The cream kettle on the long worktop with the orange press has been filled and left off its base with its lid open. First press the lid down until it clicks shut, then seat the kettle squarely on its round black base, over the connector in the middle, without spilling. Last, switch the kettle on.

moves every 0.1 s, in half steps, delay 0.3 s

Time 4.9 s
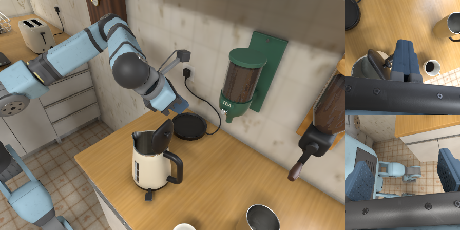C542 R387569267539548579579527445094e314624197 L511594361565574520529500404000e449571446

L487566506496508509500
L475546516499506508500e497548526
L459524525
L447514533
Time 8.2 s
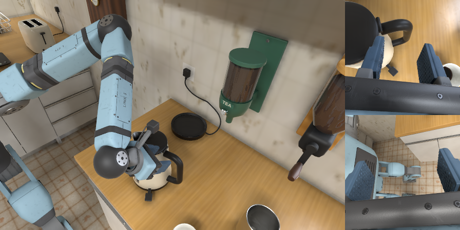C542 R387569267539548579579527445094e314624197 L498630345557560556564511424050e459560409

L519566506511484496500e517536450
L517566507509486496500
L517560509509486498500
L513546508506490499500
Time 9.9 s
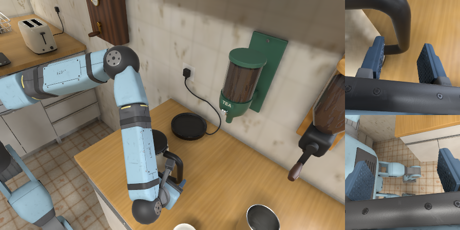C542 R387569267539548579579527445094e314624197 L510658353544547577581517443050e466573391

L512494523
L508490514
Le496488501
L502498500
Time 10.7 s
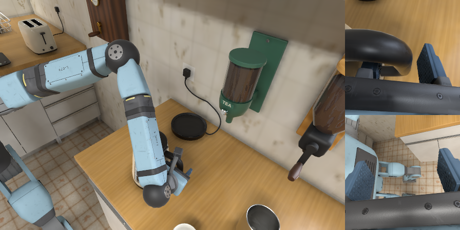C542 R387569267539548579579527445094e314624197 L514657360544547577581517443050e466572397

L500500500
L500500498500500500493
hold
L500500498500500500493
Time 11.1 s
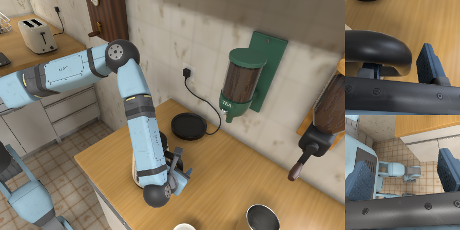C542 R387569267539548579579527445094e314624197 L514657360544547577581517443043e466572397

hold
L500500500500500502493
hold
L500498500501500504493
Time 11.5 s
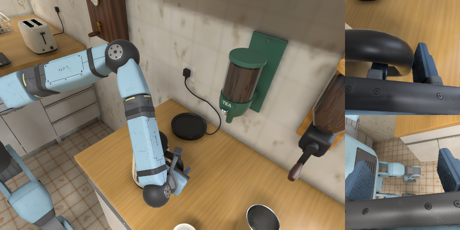C542 R387569267539548579579527445094e314624197 L514657360544547577581516443033e466572397

L500498500503500505504
hold
hold
hold
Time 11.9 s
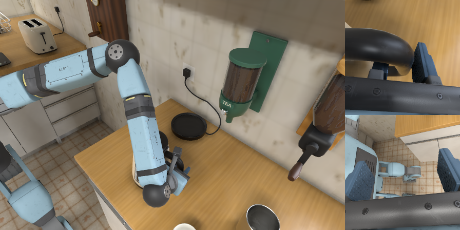C542 R387569267539548579579527445094e314624197 L515657360545547576581515443032e466572397

hold
hold
hold
L498496500
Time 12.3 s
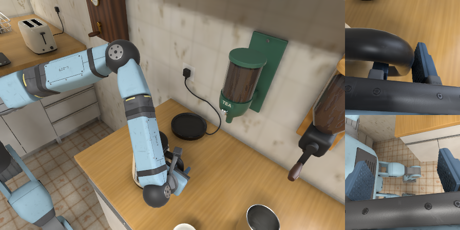C542 R387569267539548579579527445094e314624197 L515657360545547576581515443032e466572397

hold
hold
L498490500
L498480500
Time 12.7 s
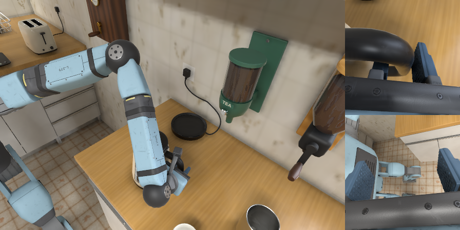C542 R387569267539548579579527445094e314624197 L515657360545547576581515443032e466572397

L498464498503500507500
L496450497
L493440497506500511500
L494444497
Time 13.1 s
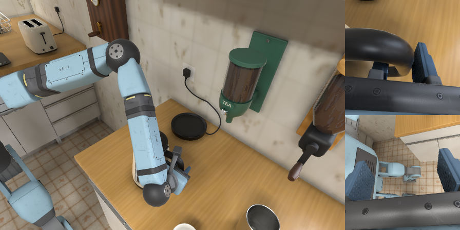C542 R388570267539548579579527445094e314624197 L515655360546547576581513443033e465570399

L496458499
L498474500505500505500
L496486499
L496490499506500509500
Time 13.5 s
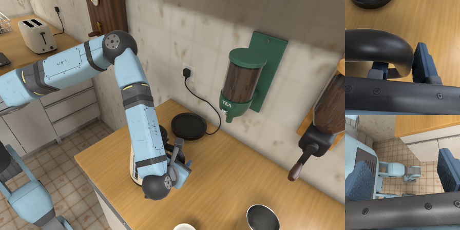C542 R387569267539548579579527445094e314624197 L515644360545548576581515443033e463565401

L496492499506500511500
L496492499506500511500
L494494499506500509500
hold
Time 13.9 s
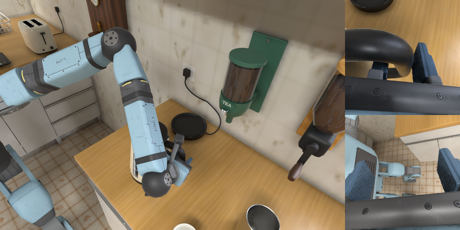C542 R388570267539548579579527445094e314624197 L515643360544547576581516443033e463565401

L496492499506502509500
L497492504506506509500
L500492508504510509500
L502492513504516509500
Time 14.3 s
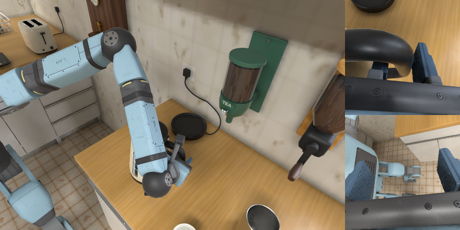C542 R388570267539548579579527445094e314624197 L515643360544547576580517443033e463565401

L503492519504522509500
L504494523506526509500
L505494527507530507500
L504494531505534507500
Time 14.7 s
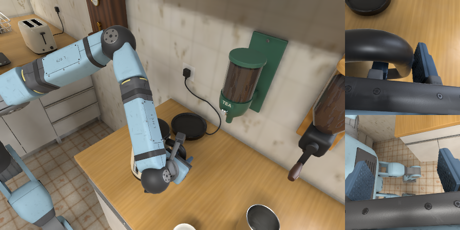C542 R388570267539548579579527445094e314624197 L516643363553548570573517433033e461564407

L504494535505536507500
L503494537507536507504
L503494537507536505500
L503494537507536505500
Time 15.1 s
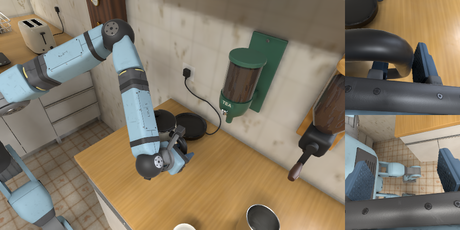C542 R388570267539548579579527445094e314624197 L518643368567548556556516419033e458564422

L501496539507536505500
L500496541507536503500e460526584
L500494541508536501500e453494564
L498492540508536501500e452464540
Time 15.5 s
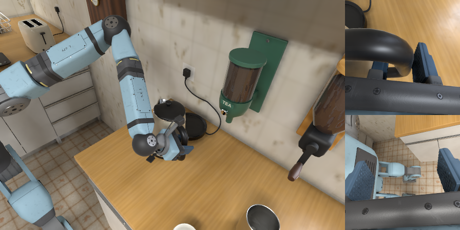C542 R388570267539548579579527445094e314624197 L520644378581550532527516405033e450569443

L498490544508536500500e448442527
L497490548510536500500e450436515
L496492552510536500500e453444512
L496492552510536500500e455458514
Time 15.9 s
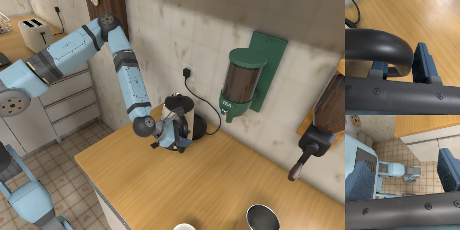C542 R388570267539548579579527445094e314624197 L520645386586550509503514401033e439567457

L494492552511534498500e455474522
L494492552509534496500e456492530
L493494550509532498500e459504533
L491496545509526498500e463516534
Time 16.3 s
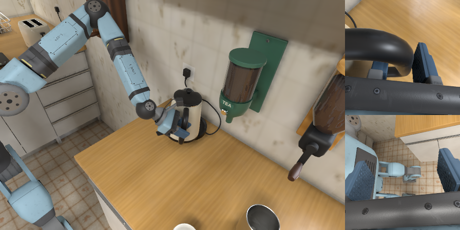C542 R388570267539548579579527445094e314624197 L520646396585551484475513404033e427560464

L493494537509520496500e468520531
L495494528512518490500e475522526
L496492520512512488500e485514515
L494492511510506490500e493504505
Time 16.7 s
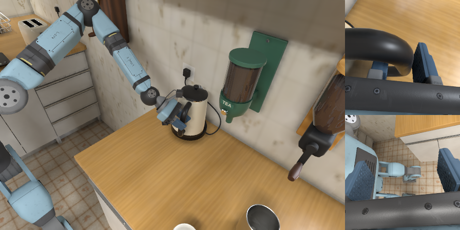C542 R388570268539548579579527445094e314624197 L519647406578551465453511412033e418565474

L495492505508502491500e498498500
Le503492493
L496490501509500494500e504488491
Le501486492
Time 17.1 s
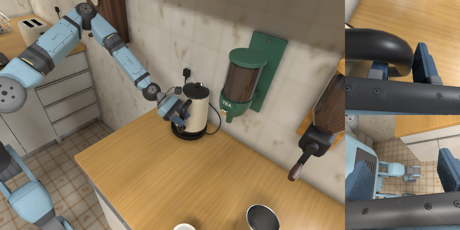C542 R388569268539548579579527445094e314624197 L519647410577549460447515417033e415569477

L495490503509500494500e504486491
Le503488493
L496492501509500494500e503488493
Le504488491
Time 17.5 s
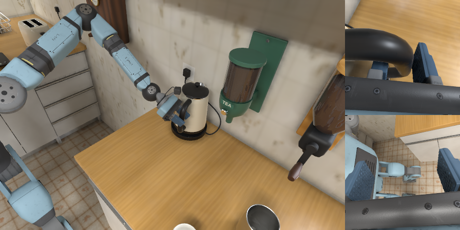C542 R388569267539548579579527445094e314624197 L519647410578548460447516417033e415569477

Le504488491
Le501486492
L497490504e504486491
hold
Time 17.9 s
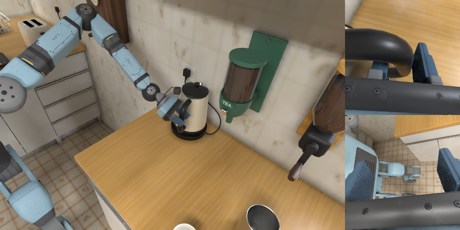C542 R388570267539548579579527445094e314624197 L519647410578548460447516417033e415570477

hold
L495494503
L493498503509500494500
L493504503
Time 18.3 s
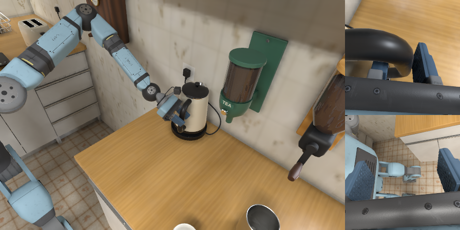C542 R388569267539548579579527445094e314624197 L519647410578548460447516417033e415569477

L495508503
L495508503
L495506503
L495504503
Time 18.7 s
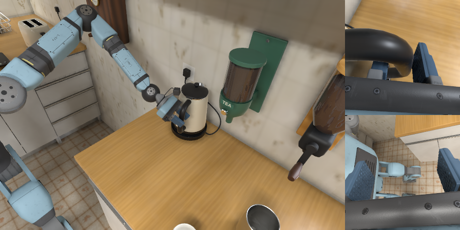C542 R388569267539548579579527445094e314624197 L519650410578547460447516417033e415572478

L496504501
L496504501
L495504503
hold
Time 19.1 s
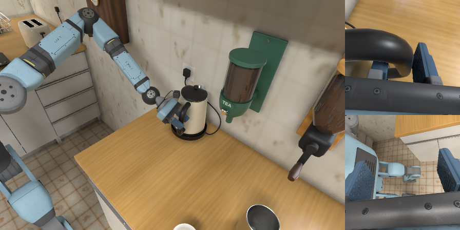C542 R388569267539548579579527445094e314624197 L519652410579547460447517417033e416574478

hold
hold
L502506500499500504516
hold
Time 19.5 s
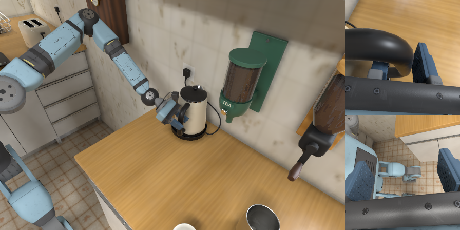C542 R387569267539548579579527445094e314624197 L518653410579546460448518417033e416574479

hold
L500504500504502499500
hold
hold
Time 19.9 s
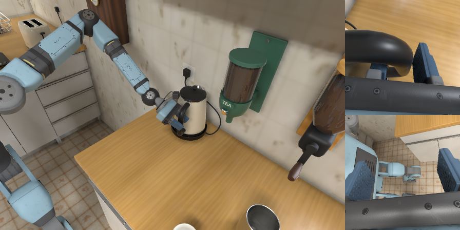C542 R387569267539548579579527445094e314624197 L519653410579547460448516416049e416575479

L498504502
L495510503
L486512508
L473504513
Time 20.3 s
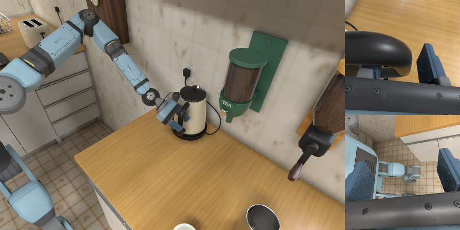C542 R387569267539548579579527445094e314624197 L518654410579547460447517417049e416575479

L462496519
L455492524500500502500
L453496532499498506500
L455502542500496512500
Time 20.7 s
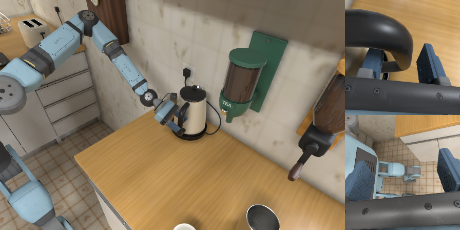C542 R387569267539548579579527445094e314624197 L514655412579547460447517417049e411575481

L458508549498494520500
L463516556499492526500
L468518559501490529500
L473518558501488529500
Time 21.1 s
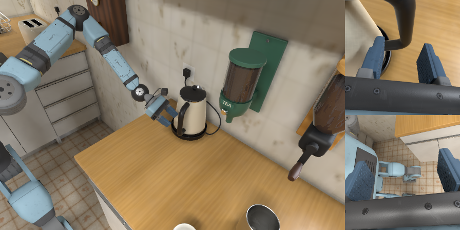C542 R387569267539548579579527445094e314624197 L504655421576552461448513416049e402569484

L477516547499490524500
L484510532501494516500
L492504519500496508500
L497502507
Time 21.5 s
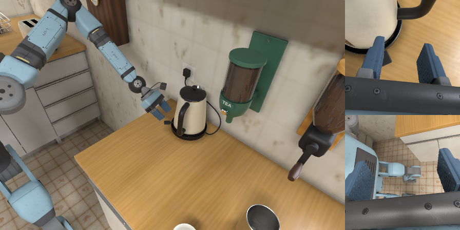C542 R387569267539548579579527445094e314624197 L497659433567567467453502412049e399560480

hold
hold
hold
hold
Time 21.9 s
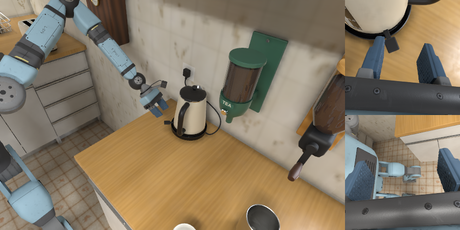C542 R387569267539548579579527445094e314624197 L495660436564570468455500410049e399558479

hold
L502502500
L502504500
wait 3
L506506499500500502460
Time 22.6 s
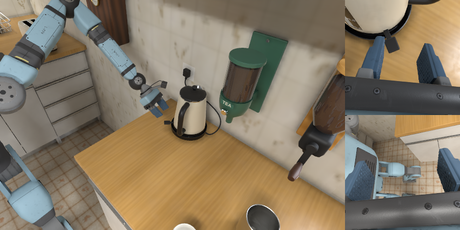C542 R387569267539548579579527445094e314624197 L495660436564570468455500411049e399558479

L512514500500500502460
L516520501500500500460
L518522501500500500461
L518522499
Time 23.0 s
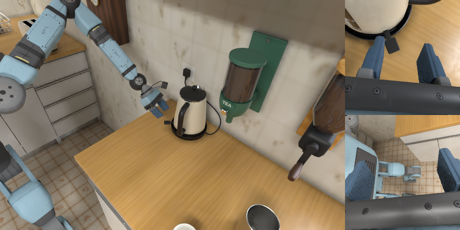C542 R387569267539548579579527445094e314624197 L497662436563571468455499411028e401559479

L518522499
L514522499
L512522500
L508522500
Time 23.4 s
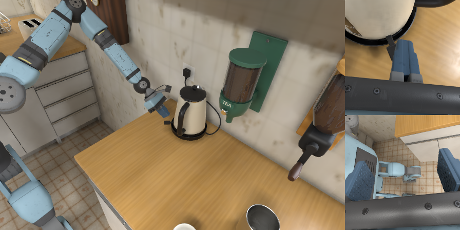C542 R387569267539548579579527445094e314624197 L501667436563571468455499411000e406564479

L506520501
L504520501
L500520500
L500518500
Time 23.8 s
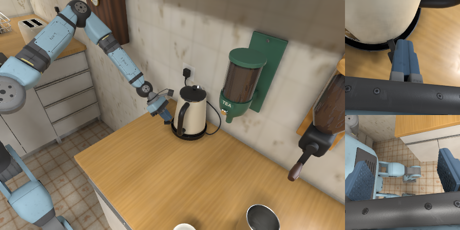C542 R387569267539548579579527445094e314624197 L503671437563571468455499411000e408568480

L500514502
L500508500
hold
L498490500
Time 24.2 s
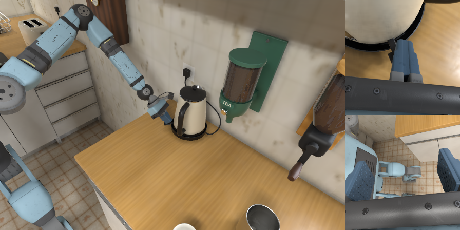C542 R387569267539548579579527445094e314624197 L503675437563571468455499411000e409572481

L498478500
L496466499
L492460500
L480458498
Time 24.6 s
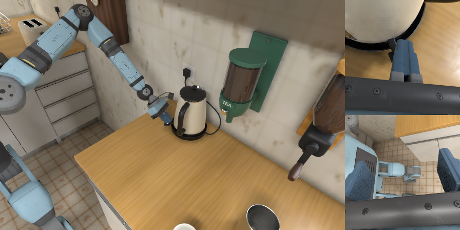C542 R387569267539548579579527445094e314624197 L503673436563571468455499411000e409570481

L470460498
L472468499
L480480498500500500500
L490492498
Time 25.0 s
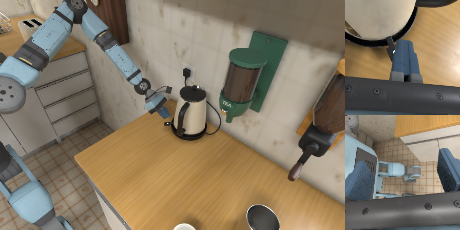C542 R387569267539548579579527445094e314624197 L499664436563571468455500411000e403561479

hold
hold
hold
L497490495500500500540
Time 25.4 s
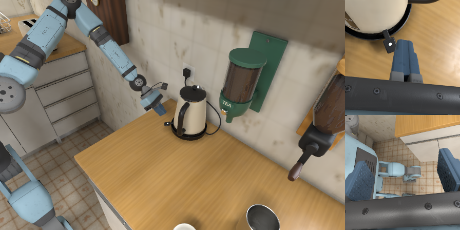C542 R387569267539548579579527445094e314624197 L496662436563571468455500410000e401559479

L492478486500500500540
L487462473500500500540
L481448462500500500540
L478438455500500500540
L476436453500500500540
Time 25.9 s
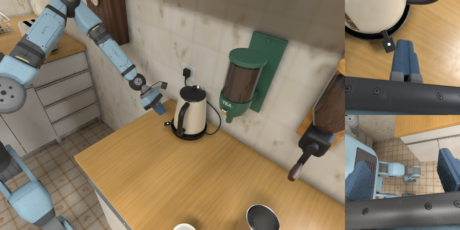C542 R387569267539548579579527445094e314624197 L494657433563571468455499410000e400554476

L478438455500500500540
L481444462500500500540
L485458471500500500525
L490474480
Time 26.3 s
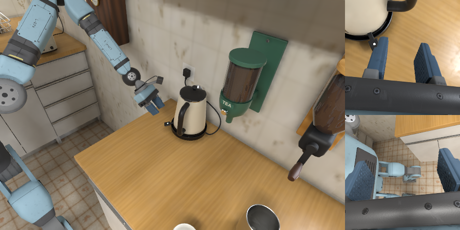C542 R387569267539548579579527445094e314624197 L490645424563571469456500410058e396539467

L496488491
hold
hold
hold
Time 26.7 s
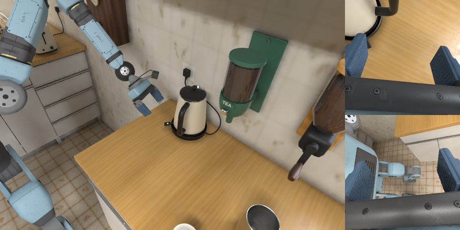C542 R387569267539548579579527445094e314624197 L487636418563571469456500410094e393533462

hold
hold
hold
L502500502
hold
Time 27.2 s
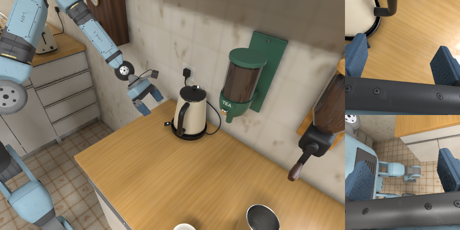C542 R387569267539548579579527445094e314624197 L487636418563571469456500410094e393533462

hold
hold
hold
hold
hold
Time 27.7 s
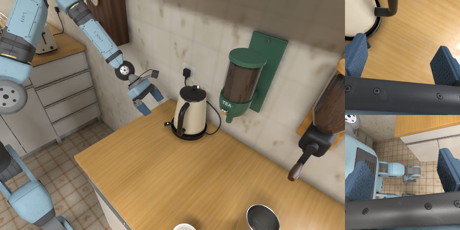C542 R387569267539548579579527445094e314624197 L487636418563571469456500410094e393533463

hold
hold
hold
hold
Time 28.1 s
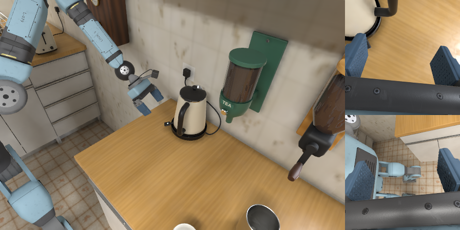C542 R387569267539548579579527445094e314624197 L487636418563571469456500410094e393533463

hold
hold
hold
hold
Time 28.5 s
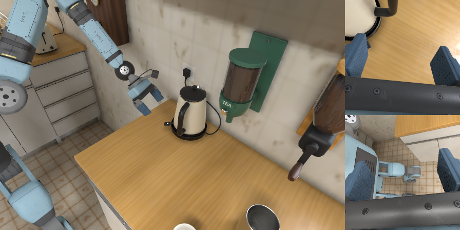C542 R387569267539548579579527445094e314624197 L487636418563571469456500410094e393533463

done
